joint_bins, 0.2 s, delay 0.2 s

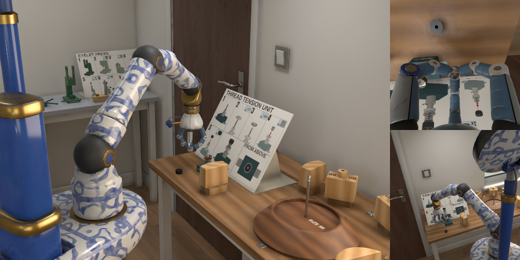R joints -6 44 4 78 -3 59 -20, 607 84 73, -1 0 -100, 86 51 0, 16, tips 0 -17 132, 13 8 132, -14 8 132. Torso joints 487. Base. Camera -722 -926 719, 76 57 -32, 60 -80 0

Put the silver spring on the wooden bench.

128 134 128 129 128 120 128 2 128 128 128 128 128 128 128 128 128 128 128 128 128
